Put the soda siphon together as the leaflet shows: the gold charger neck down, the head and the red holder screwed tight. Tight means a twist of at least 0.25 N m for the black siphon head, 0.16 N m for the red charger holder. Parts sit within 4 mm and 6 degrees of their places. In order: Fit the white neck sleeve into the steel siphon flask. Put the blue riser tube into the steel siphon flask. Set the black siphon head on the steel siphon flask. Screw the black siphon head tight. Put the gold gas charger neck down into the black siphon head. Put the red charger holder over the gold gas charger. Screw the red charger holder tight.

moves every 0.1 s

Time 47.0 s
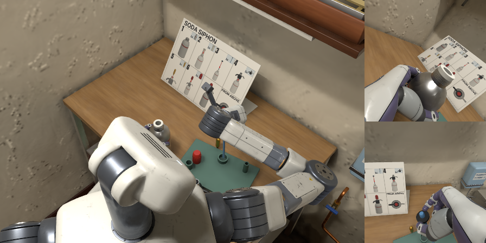C550 R536738456478582552593501538014t515526624i516567625m507544567r490540560l479540554e592729388 L483782469587526541542501409071t515496625i521410625m504410625r487408621l473409609e411764356

R454467510507487503500 Lt499478499i500509501r501505501l500499500
R454468510507487503500i501489497m500500497r500501498l500501498e474499527 Lt499475499i500511501
R454468511508487504500e474496527 Lt500473498i500512500
R452468512508487504500e473495526 Lt500472498i500513500m500505500r500505500l500501500
R451471512508486504500m500501499r499501499l500501499e472496523 Lt500471498i500514500m500506500
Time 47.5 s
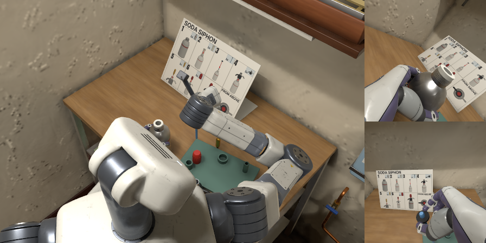C550 R512722461461574555582500557014t515526624i515567625m507544563r490541558l479540552e578729402 L483782469587526541542501409071t515495625i521410625m504409626r488407622l474409608e412764355

R449476512508486503500e471497521 Lt500473498i500512500
R447482512507487503500e469499519 Lt500474499m500505500
R449489512506489503500r500501499l500501500e469500516 Lt499476499i500510501
R455495511505491503500e475501511 Lt499477499m500504500
R468499508504493502500 Lr500504500
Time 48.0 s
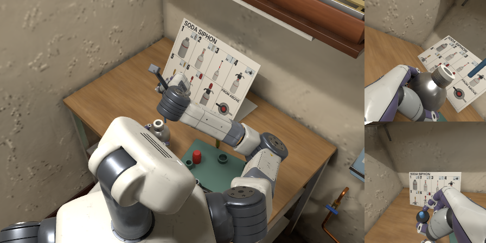C550 R486713466447566553568497573015t515526624i515567625m507545562r490542556l478542551e563728410 L483782469587526541542501409071t515496625i521410626m504409626r488408622l474409609e412764356

R484500503 Lt500475499
R496500500501499501500 Lt500472498i500512500m500505499r500505500
Li500513500l499500500
hold
Li500511501
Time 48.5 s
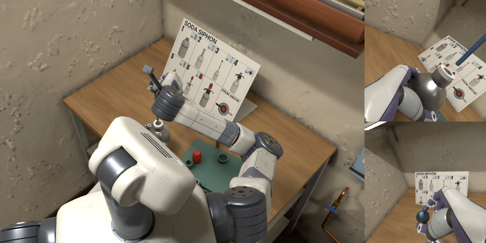C550 R482713467444564553566496575015t515526624i515567625m507545562r490542556l478542551e561728411 L483782469587526541542501409071t515496625i521410626m504410625r487408622l473409609e411764356

Lt500474499
R500503500501500500500 Lt500476499i500510501m500504500
R500508499501500501500 Lt500475499i500512501
R500509499501500502500 Lt500472498i500513500m500505500
R500505499 Lt500470498i500514500m500506500
hold
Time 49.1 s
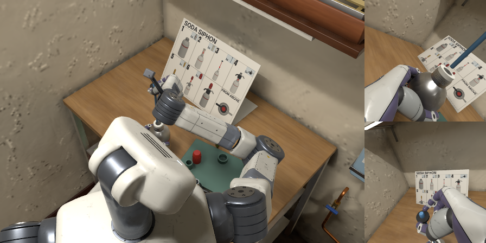C550 R482716467443562553566497575015t515526624i515567625m507545562r490542556l478542551e562731409 L483782469587526541542501409071t515496625i521410626m504410626r487408622l473409609e412764356

hold
R499504500499500500500 Lt500472498i500512500m500505499
R499507500
R499509500499500500500 Lt500473498
R499508500 Lt500475499i500511501
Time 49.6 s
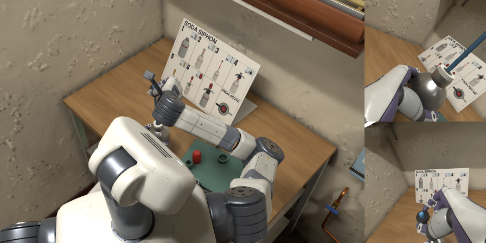C550 R482718467443563553566497575015t515526624i515567625m507545562r490542556l478542551e562732409 L483782469587526541542501409071t515496625i521410625m504409625r487408622l473409609e411764356

R500506500 Lt500476499i500510501m500504500
Lt500477499
Lt500476499
Lt500474499i500512501m500505500
Lt500473498
R500508500 Lt500472498i499513500
